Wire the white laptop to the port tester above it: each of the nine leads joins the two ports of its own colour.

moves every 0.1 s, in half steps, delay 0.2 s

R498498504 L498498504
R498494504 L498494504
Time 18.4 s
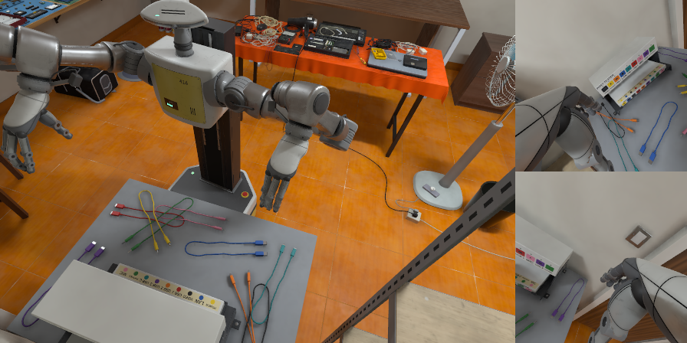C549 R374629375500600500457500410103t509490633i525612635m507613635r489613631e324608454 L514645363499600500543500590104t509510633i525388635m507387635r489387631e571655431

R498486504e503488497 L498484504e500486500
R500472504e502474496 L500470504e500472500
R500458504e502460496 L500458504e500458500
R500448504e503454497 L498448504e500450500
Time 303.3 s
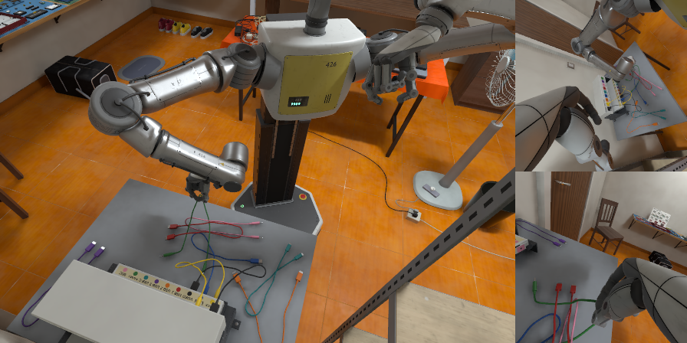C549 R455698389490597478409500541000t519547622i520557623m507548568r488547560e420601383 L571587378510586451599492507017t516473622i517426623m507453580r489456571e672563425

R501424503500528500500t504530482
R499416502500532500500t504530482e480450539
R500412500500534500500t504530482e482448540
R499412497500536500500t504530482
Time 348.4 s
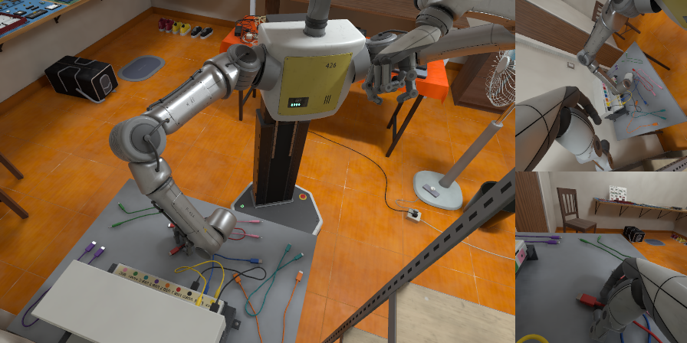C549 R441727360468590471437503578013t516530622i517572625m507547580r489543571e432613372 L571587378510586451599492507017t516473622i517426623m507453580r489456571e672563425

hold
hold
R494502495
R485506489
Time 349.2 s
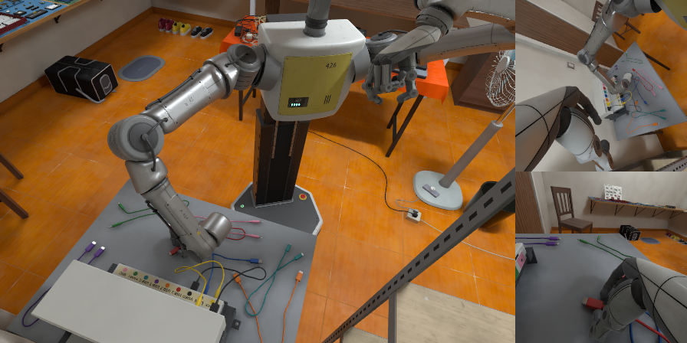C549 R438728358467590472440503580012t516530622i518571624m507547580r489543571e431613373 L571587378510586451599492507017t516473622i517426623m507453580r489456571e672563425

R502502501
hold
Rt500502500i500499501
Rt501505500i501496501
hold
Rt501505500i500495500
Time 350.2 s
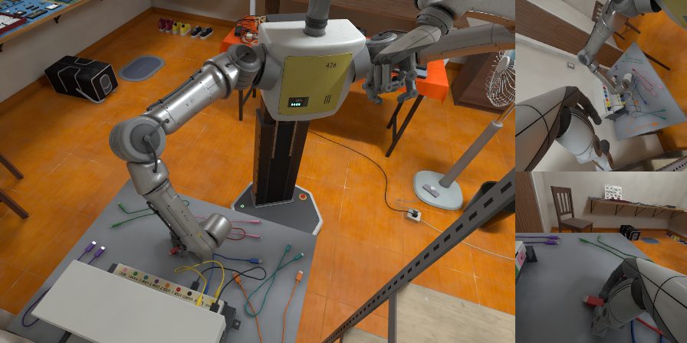C549 R438728358466590472440503580004t517536622i519566623m507547580r489543571e432614372 L571587378510586451599492507017t516473622i517426623m507453580r489456571e672563425

Rt502519492i504482490
Rt502520492i504481490m500500496r500500497
Rt501514495i499486493m500500497r500500497
Rt501515495i498485493m500500497r500500497
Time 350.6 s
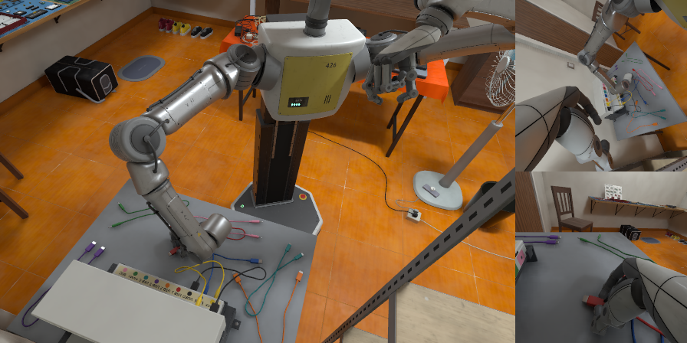C549 R438729358467590472440503580001t518538621i522564623m507547578r489543569e432614372 L571587378510586451599492507017t516473622i517426623m507453580r489456571e672563425

Rt501513495i502487494m500500497r500500497
Rt501511496i502489496m500500497r500501497
Rt501514495i502487494m500500497r500501497
R501494503t502516494i503485493m500500497r500501497
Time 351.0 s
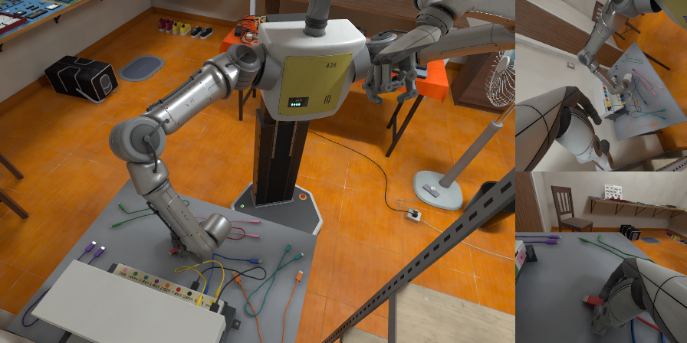C549 R438729358467590472440503580001t518538622i519564623m507547574r489543565e432614372 L571587378510586451599492507017t516473622i517426623m507453580r489456571e672563425

R501484503t501518493i503484492m500500497
R499464502t501517493i503485492m500501497r500501498
R503444497500496500500t501511496i502490496
R516424479500484500500t500508497i501492497r500501499
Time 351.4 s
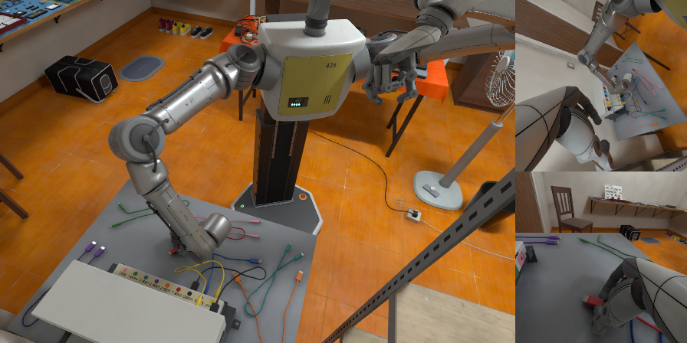C549 R438728358467590472440503580001t518538622i519564623m507547570r489545562e432613373 L571587378510586451599492507017t516473622i517426623m507453580r489456571e672563425

R532414455501468498500t501509497r500501499
R550430424500450496500t501512496i502489495e524448487
R561458405500438496500t501514495i503487494e540464474
R558492408502442496500t501516494i503485492
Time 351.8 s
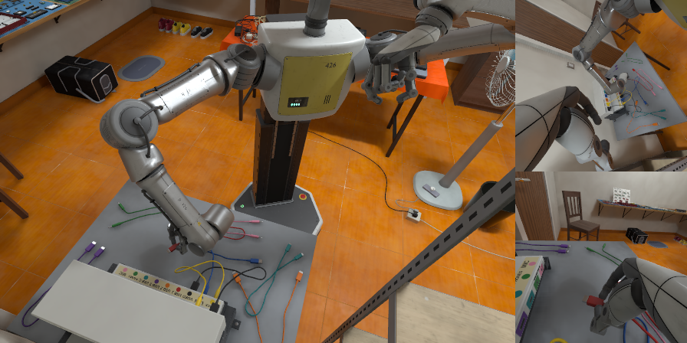C549 R441714353471590469431503573002t518538622i519565623m507548568r489546560e430603374 L571587378510586451599492507017t516473622i517426623m507453580r489456571e672563425

R543516425501454498500t502518493i503483491
R523532455501474498500t502520492i503481490
R507536481t502520492
R500524496498498499500t502520492
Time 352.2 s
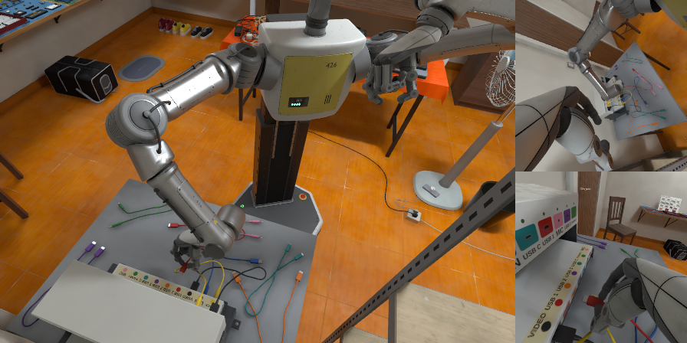C549 R453710335487592462409505542002t518538622i520564623m507548568r489546560e437599370 L571587378510586451599492507017t516473622i517426623m507453580r489456571e672563425

Rt502518492i504483491
Rt501513495i502488494
Rt501509497i499491496
Rt500509497
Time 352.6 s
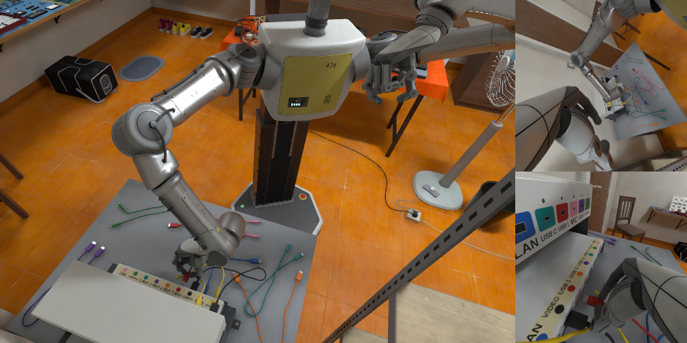C549 R453715332490592461407505537001t518538622i522564623m507548568r489546560e439603368 L571587378510586451599492507017t516473622i517426623m507453580r489456571e672563425

Rt501509497i500491496
R499498502t501509497
hold
R499498497497502501500t501510497i501490496
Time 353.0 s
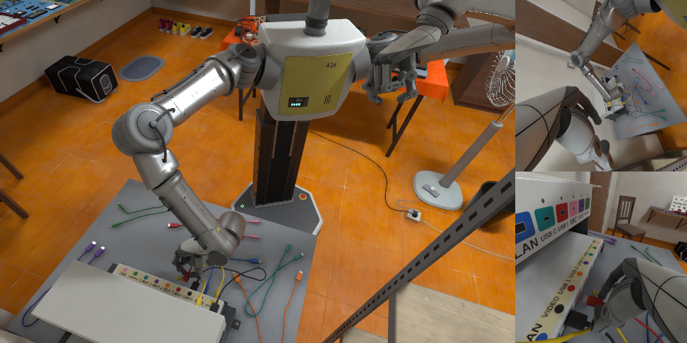C549 R453715332490591461407506537002t518538622i520565623m507548568r489546560e439603368 L571587378510586451599492507017t516473622i517426623m507453580r489456571e672563425

R497496492495506502500
R498496490
R498498490
hold
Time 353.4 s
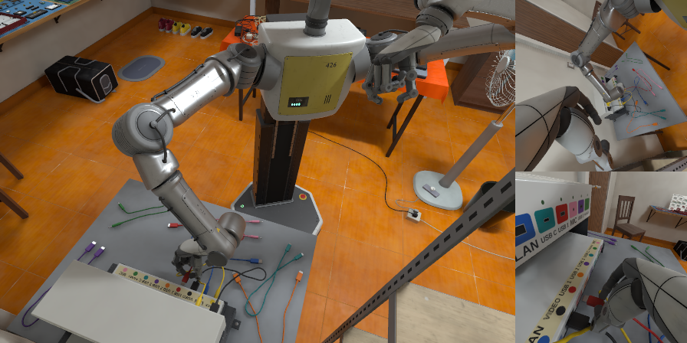C549 R453715331489591460408506539002t518538622i519565623m507548568r489546560e439603368 L571587378510586451599492507017t516473622i517426623m507453580r489456571e672563425

R499498497
R500498496t501513495i502488494
R498498495t502515494i503485493
Rt501517494i503484492
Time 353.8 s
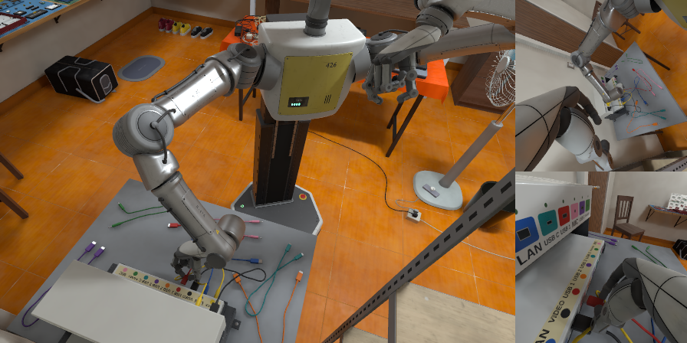C549 R452715330488591459408506540002t518538622i519565624m507548568r489546560e439603368 L571587378510586450599492507017t516473622i517426623m507453580r489456571e672563425

Rt502519493i504482491
Rt502521491i504480489
Rt502522490i500479488
Rt502521491i496480489
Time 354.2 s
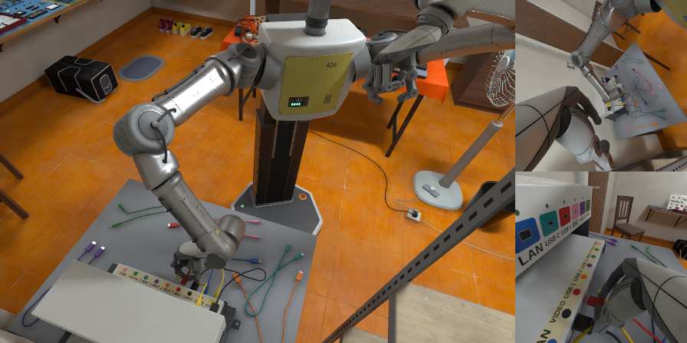C549 R452715329488591459408506540001t518539622i523564623m507548568r489546560e439603368 L571587378510586450599492507017t516473622i517426623m507453580r489456571e672563425

Rt502521491i501479488
Rt502521491
R499500497t502521491
Rt502522490
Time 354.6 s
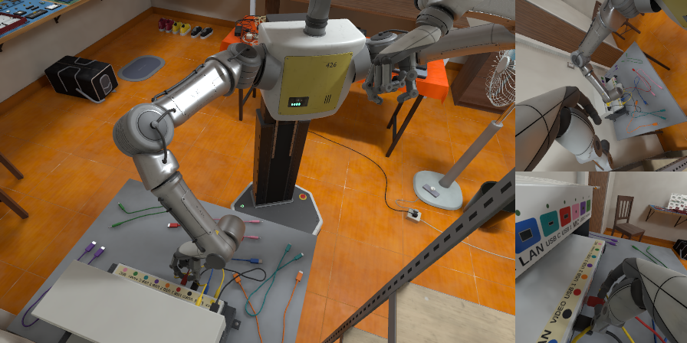C549 R452715329488590459408506539001t518539622i521564623m507548568r489546560e439603368 L571587378510586451599492507017t516473622i517426623m507453580r489456571e672563425

Rt502522491
Rt502522491
Rt502522491
Rt503528486i505474483r500500501
Rt504530485i506472482
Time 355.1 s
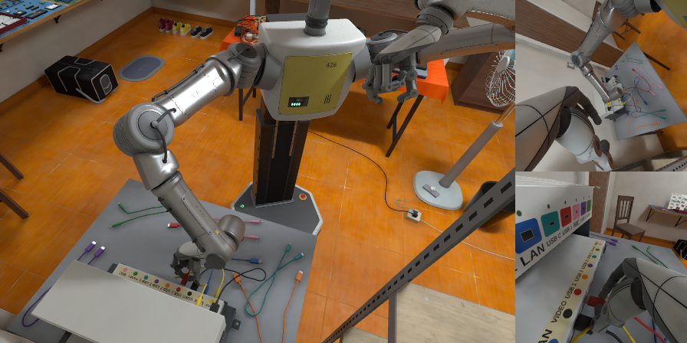C549 R452715329488590459408506539001t518538622i519564623m507548568r489546560e439603368 L571587378510586450599492507017t516473622i517426623m507453580r489456571e672563425

R501500498t504530485
Rt504530485
R501502498497502501500t504530484
R500502496495502502500t504530484
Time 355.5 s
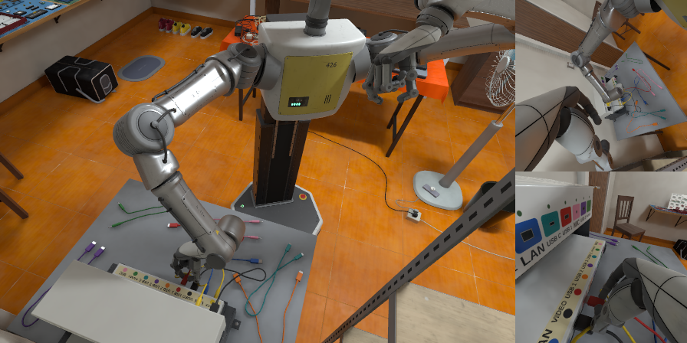C549 R453715329488590459408506539001t518538622i519564623m507548568r489546561e439603368 L571587378510586450599492507017t516473622i517426623m507453580r489456571e672563425

R499502493495500502500t504530485
R498504490492500503500t504530485
R496504489492500503500t504530485
R495506487492500503500t503530485
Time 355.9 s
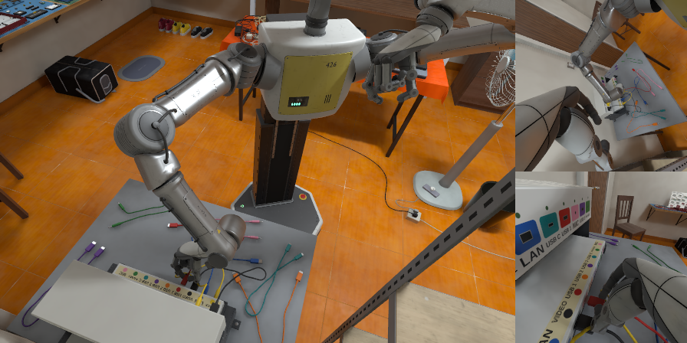C549 R453715329487589456408506539001t518538622i519564623m507548568r489546561e440604367 L571587379510586450599492507017t516473622i517426623m507453580r489456571e672563425

R494506484492502503500t503530485
R494506480492502503500t503530485
R491506476t503530485
Rt503530485
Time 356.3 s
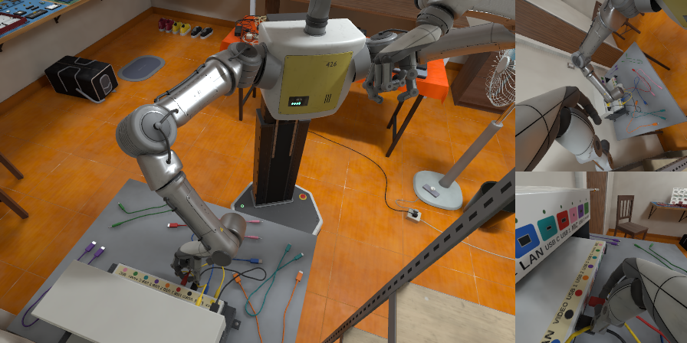C549 R452715328486586452408507539001t518539622i519564623m507548568r489546561e441604367 L571587379510586450599492507017t516473622i517426623m507453580r489456571e672563425

R496506485t503530485
R500504496504500500500t503530486
R501504498508500497500t503530486
R501504498507500499500t503529486
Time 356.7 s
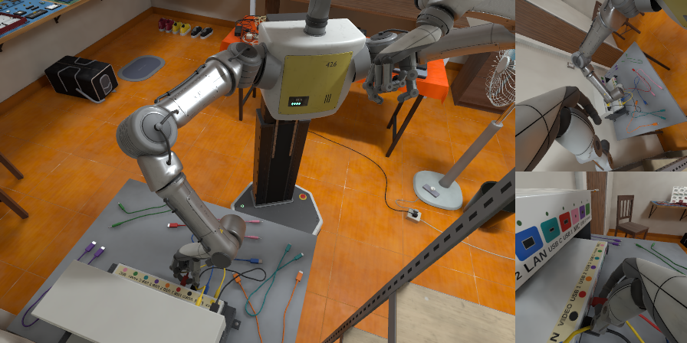C549 R452715327485586450408507539001t518539621i519565623m507548568r489546561e441605367 L571587378510586450599492507017t516473622i517426623m507453580r489456571e672563425

Rt503529486
Rt503529486
Rt503529486
R499504497t503528487i506473483
R498502499t501517493i503482490m500499504r500499503
